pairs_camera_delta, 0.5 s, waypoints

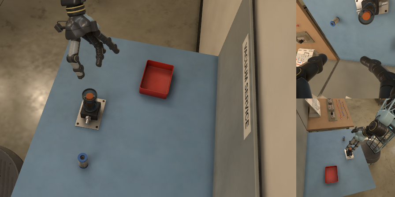R -197 -112 1144, 17 89 42, 47 -45 76, 77, tips 0 -55 176, 30 123 158, 0 45 178, -30 123 158. Camera 2078, 10 -54 -84

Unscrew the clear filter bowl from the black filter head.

position x=-8 y=+15 z=+28 rotation rx=+14.6 ry=+44.4 rz=+28.8 grip=+2 thumb thumb_x=+0 thumb_y=+3 thumb_z=+0 index index_x=+0 index_y=+2 index_z=-2 middle middle_x=+0 middle_y=+4 middle_z=+0 ring ring_x=+0 ring_y=+2 ring_z=-2
